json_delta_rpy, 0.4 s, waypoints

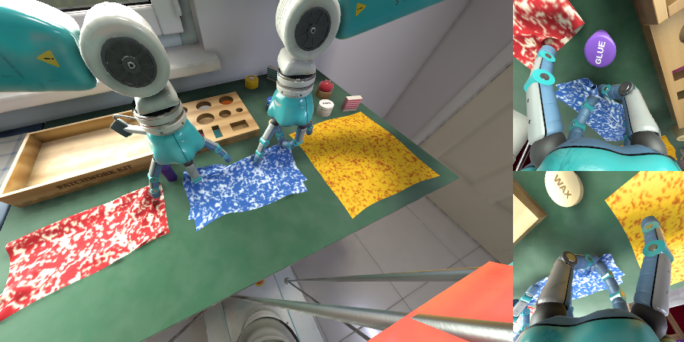R 372 -190 818, -5 0 -100, -97 -22 5, 0, tips 0 -10 120, 76 0 122, 0 1 117, -76 0 122. L 367 18 816, -4 -1 -100, 98 21 -5, 0, tips 0 7 119, 75 0 122, 0 -5 118, -75 0 122. Base. Head -22 55. Camera 143 -27 1102, 53 -21 -82, -37 -93 0

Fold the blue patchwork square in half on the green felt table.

{"right": {"position": {"x": 11.2, "y": 0.3, "z": -14.7}, "rotation": {"roll": 0.0, "pitch": -2.3, "yaw": 0.0}, "thumb": {"thumb_x": 0.0, "thumb_y": 25.2, "thumb_z": -21.7}, "index": {"index_x": 0.0, "index_y": 0.0, "index_z": -0.1}, "middle": {"middle_x": 0.0, "middle_y": -30.8, "middle_z": -34.3}, "ring": {"ring_x": -0.5, "ring_y": 0.0, "ring_z": -0.2}}, "left": {"position": {"x": 11.3, "y": 0.2, "z": -14.7}, "rotation": {"roll": 0.0, "pitch": -2.4, "yaw": 0.0}, "thumb": {"thumb_x": 0.0, "thumb_y": -24.7, "thumb_z": -21.7}, "index": {"index_x": 0.0, "index_y": 0.0, "index_z": -0.3}, "middle": {"middle_x": 0.0, "middle_y": 31.3, "middle_z": -33.3}, "ring": {"ring_x": 0.0, "ring_y": 0.0, "ring_z": -0.1}}, "head": {"pan": -0.1, "tilt": -0.1}}
